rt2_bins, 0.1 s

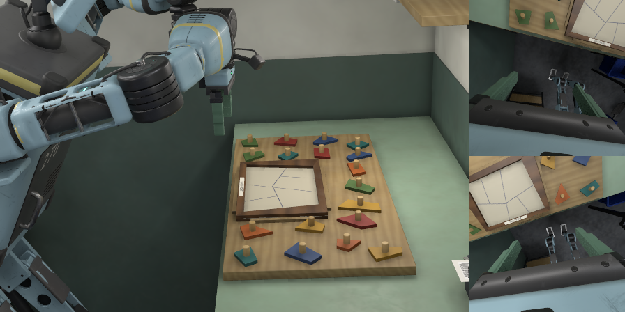R 464 61 255, 0 0 -100, 0 -100 0, 110. L 329 422 264, 5 -9 -99, 8 -99 9, 110. Base. Camera 720 -1514 799, -14 92 -37, 99 13 -6

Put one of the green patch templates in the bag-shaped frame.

0 128 128 128 128 128 128 0 132 134 123 124 127 131 0 128 128 128
